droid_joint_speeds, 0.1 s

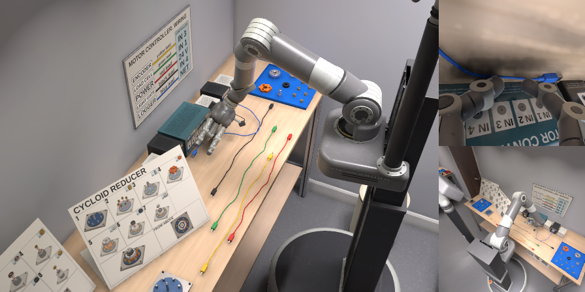R joints -3 57 -31 110 -59 -60 -6, 634 -102 30, 46 34 -82, -18 94 29, 22, tips 0 -22 175, 30 119 162, 0 23 178, -30 124 157. Torso joints 871. Camera 126 1300 1346, 23 -70 -68, -96 -30 -1

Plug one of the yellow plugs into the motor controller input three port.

[0.15, -0.03, -0.04, 0.18, 0.05, -0.15, -0.24, 0.84, 0.000, 0.000, 0.000, 0.000, 0.000, 0.000, 0.000, 0.000, 0.000, 0.000, 0.000, 0.000, -0.002]
